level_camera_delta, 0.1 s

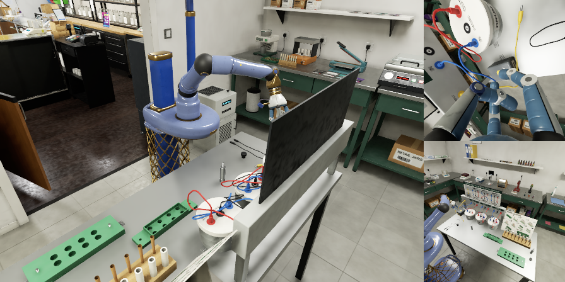R 345 582 1127, 22 86 -45, 25 39 88, 26, tips 0 28 103, 15 9 146, -15 9 147. Base. Camera 794, 1 51 86, 100 -2 0

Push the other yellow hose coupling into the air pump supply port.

R466526510508531514499t500500500i500500500m499501500 B500500500
